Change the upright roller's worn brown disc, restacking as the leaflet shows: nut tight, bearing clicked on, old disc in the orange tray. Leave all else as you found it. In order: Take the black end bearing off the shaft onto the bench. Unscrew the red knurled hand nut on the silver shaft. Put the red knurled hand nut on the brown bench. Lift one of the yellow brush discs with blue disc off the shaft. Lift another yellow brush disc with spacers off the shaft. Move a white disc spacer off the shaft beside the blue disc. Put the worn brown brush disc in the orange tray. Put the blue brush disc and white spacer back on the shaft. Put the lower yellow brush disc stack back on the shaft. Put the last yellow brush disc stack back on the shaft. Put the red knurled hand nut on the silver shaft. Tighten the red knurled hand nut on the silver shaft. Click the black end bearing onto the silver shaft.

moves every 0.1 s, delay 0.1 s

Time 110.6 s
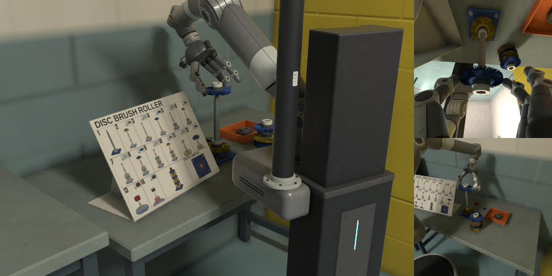C520 R507602658545581463566498575093t500437676i530595676m500553678r470595676e508528592

R500518500
R500520500e492506500
R500523500
R500524500
R501524500
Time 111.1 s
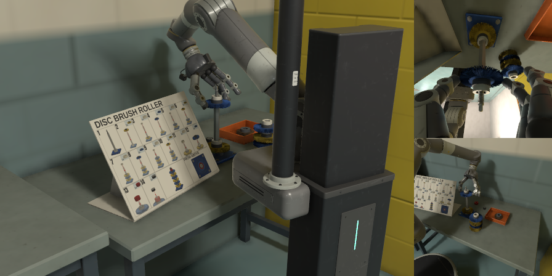C520 R507614658545581463566498575093t500437676i530595676m500553678r470595676e505531593

R500523500
R500523500
R500524500
R500526500
R500530500
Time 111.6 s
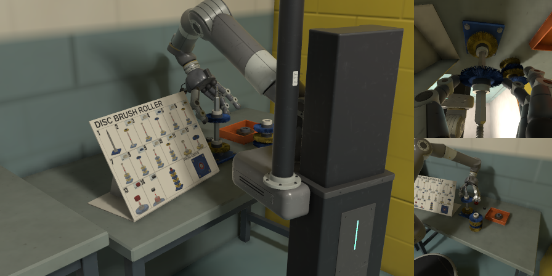C520 R506627658545581463566498575093t500437676i530595676m500553678r470595676e501536595

R500533500
R500531500
R500525500
R500518500
R500511500
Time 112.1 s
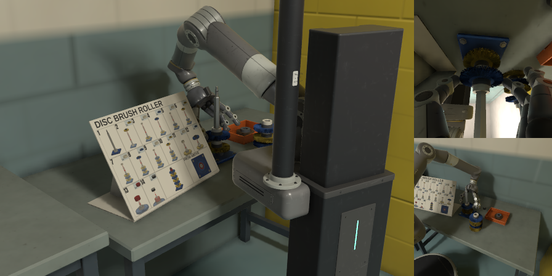C520 R506643658545581463566498575093t500437676i530595676m500553678r470595676e498543598

R501505500
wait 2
R500500500t500505500m500493500
R499500500t500501500m500500501
Rt500498500m500501500
Rt500497501m500502500
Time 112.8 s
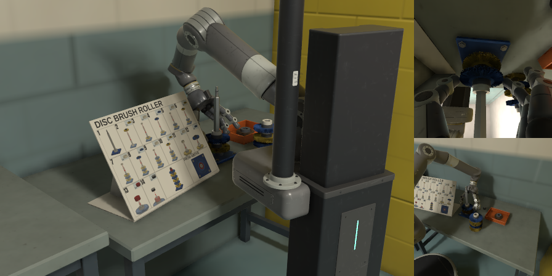C520 R506644658545582463566498575095t500436676i530595676m500555678r470595676e498543598

Rt500496501m500503500
R499500501t500492501i500509496m500510500r500509496
R495499505t500491500i500517491m500514500r500517491
R490497510i500517490r500520488
R482495516t500498499i500516489r500519487
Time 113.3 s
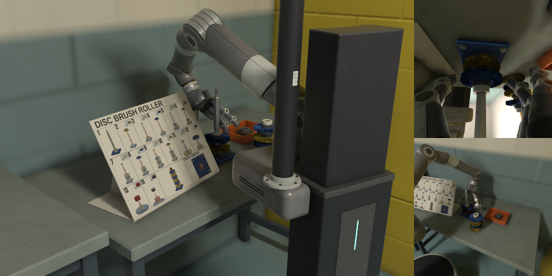C520 R504643660545582463566498575118t500427677i530609669m500568679r470610669e497545599

R476493521t500501499i500514489r500513490
R476493523t500502500i500511492r500509493
R483493523500501500500t500502500i500507495
R504491524500504501500r500505496
R525488524500507501500i500501499
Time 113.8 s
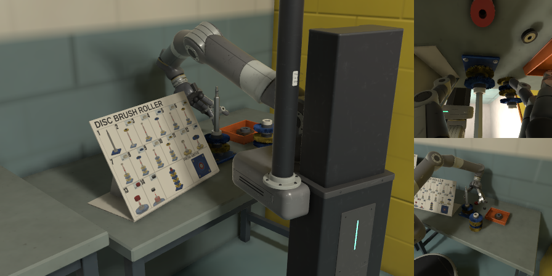C520 R496639672544581462567498574118t500428676i530624657m500570678r470623659e499555610

R541485519500509501500r500502498
R547485513500509501500
R549487507500510501500e518485506
R550489503500510501500e517484504
R551490499500510501500e517483502
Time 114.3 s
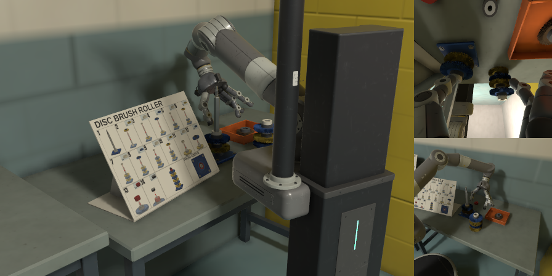C520 R520632678535582455580499561118t500429676i530623659m500570678r470625657e510548615

R551490496501510500500e517482501
R549493495500509500500
R546495495500508500500
R535497498500505500500
R521498499500503500500
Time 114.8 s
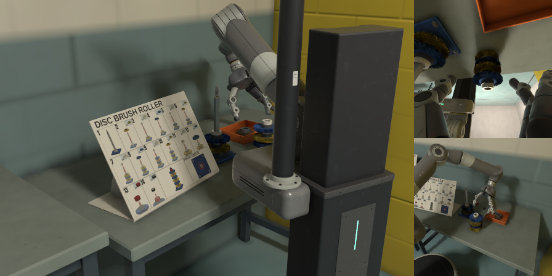C520 R545629676526583451588500547118t500429676i530623659m500570678r470625657e519541617

R510499501
hold
R500500500
hold
R500501499
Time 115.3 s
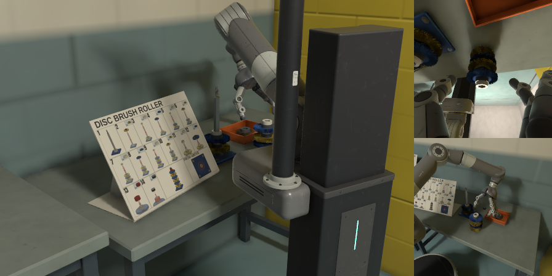C520 R548628676526583450589500546118t500429676i530623659m500570678r470625657e520540617

R500507499
R501515498
R501522496
R502524495
R505522490
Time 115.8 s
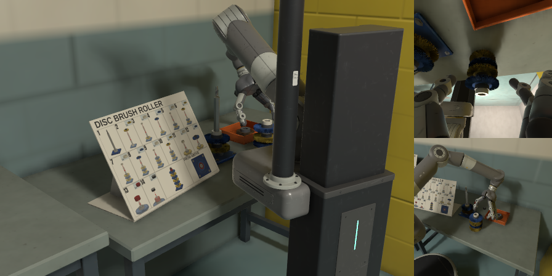C520 R548637674526583450589500546118t500429676i530623659m500570678r470625657e518543618

R508518485
R510516481
R510515482
R507512486
R505508490
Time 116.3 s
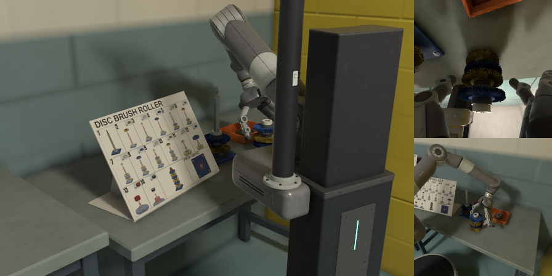C520 R553646666526583450589500546118t500429676i530623659m500570678r470625657e516542615

R503504495
hold
hold
Rt500503500m500497500
Rt500511500m500489500
Rm500489500
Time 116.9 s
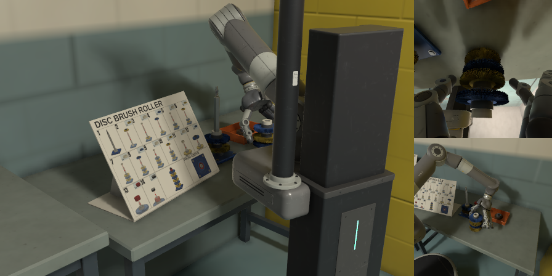C520 R554647664526583450589500546111t500432676i530623659m500566678r470625657e516541615

Rt500509500m500489500
Rt500505500m500489500
Rt500504500m500489500
Rt500498500i500501499m500494500r500498501
Rt500504500i500497502m500487499r500494505
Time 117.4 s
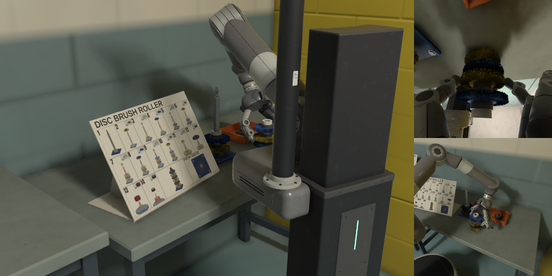C520 R554647665526583450589500546095t500438676i530623659m500556678r470624657e516541615

R500499500t500510500i500493505m500480498r500493506
R500494500i500492506m500482499r500492506
R500487500t500518499i500494504m500477497r500492506
R498476500i500498502r500492506e500490491
R496466499500498500500r500492505
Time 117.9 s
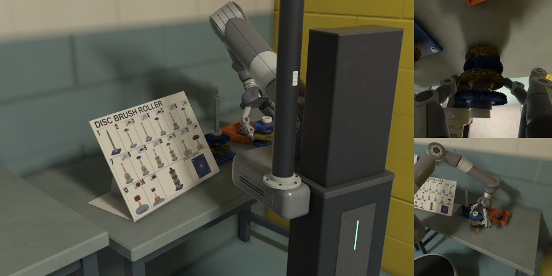C520 R553641665526583451589500546092t500438676i530607671m500554678r470613666e516539613

R490458498500495500500t500516500i500502499r500492505
R485453498500494500500r500492505
R480452497499493499500i500499501r500492505
R478452497499492499500r500492504
R476454496499491500500
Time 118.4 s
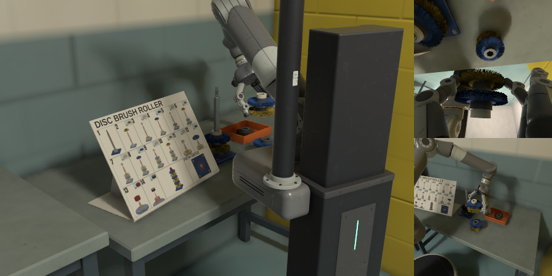C520 R545616663532583455583499556092t500438676i530608671m500554678r470601674e518527601

R473456495499491500500r500495502
R469459495499491500500
R466462494498491499500
R461467493498492499500
R456474493499492500500
